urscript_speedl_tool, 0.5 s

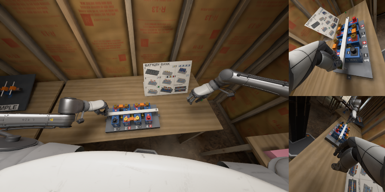R 342 568 351, 0 100 1, -99 0 -11, 28, tips 15 28 134, 26 72 136, 7 73 135, -11 44 71. L -277 620 289, -1 100 0, -78 0 -62, 0, tips 18 -48 133, 26 -54 135, 6 -45 129, -11 -47 60. Base. Head 5 55. Camera 762, 0 82 57, 100 0 0

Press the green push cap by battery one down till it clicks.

speedl(in_tool([-0.006, 0.001, 0.002, 0.00, 0.00, 0.00]), a=5) # right
rq_move(186) # right
set_thumb([0.000, 0.000, 0.000]) # right
set_index([0.000, 0.000, 0.000]) # right
set_middle([0.000, 0.000, 0.000]) # right
set_ring([0.000, 0.000, 0.000]) # right
speedl(in_tool([-0.005, -0.002, -0.076, 0.00, 0.00, 0.00]), a=5) # left
rq_move(254) # left
set_thumb([0.000, 0.000, 0.000]) # left
set_index([0.000, 0.000, 0.000]) # left
set_middle([0.000, 0.000, 0.000]) # left
set_ring([0.000, 0.000, 0.000]) # left
set_base([0.001, 0.000, -0.004])
set_head([0.00, 0.00])
